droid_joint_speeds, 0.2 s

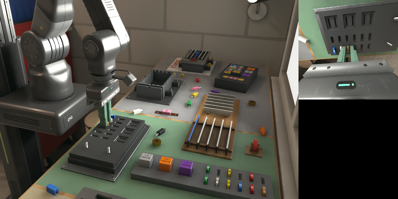R joints 13 31 121 0 28 -12, 340 -129 51, 0 0 -100, -1 -100 0, 13. Torso joints 419. Base. Camera 697 -773 466, -29 85 -43, 95 33 0

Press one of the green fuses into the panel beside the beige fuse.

[0.00, -0.16, -0.02, 0.00, 0.18, 0.00, 0.88, 0.000, 0.000, 0.000, 0.00]
